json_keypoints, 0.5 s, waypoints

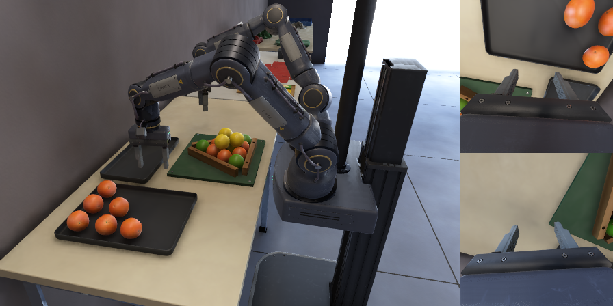R 523 -280 111, 0 0 -100, -49 87 0, 68. L 533 223 104, 0 0 -100, 99 13 0, 68. Base. Camera 116 1043 628, 19 -86 -48, -98 -22 1
{"right": {"points": [522.6, -280.3, 230.7, 544.5, -318.7, 110.8, 501.3, -242.3, 110.6]}, "left": {"points": [532.9, 223.0, 223.7, 576.3, 228.1, 103.6, 489.1, 217.1, 103.7]}, "base": [0.0, 0.0, 0.000]}

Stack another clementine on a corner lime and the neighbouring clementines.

{"right": {"points": [522.8, -280.1, 230.7, 544.6, -318.4, 110.8, 501.5, -242.0, 110.7]}, "left": {"points": [591.8, 342.7, 186.5, 635.4, 342.9, 66.4, 547.5, 342.5, 66.6]}, "base": [-0.1, -0.1, 0.000]}
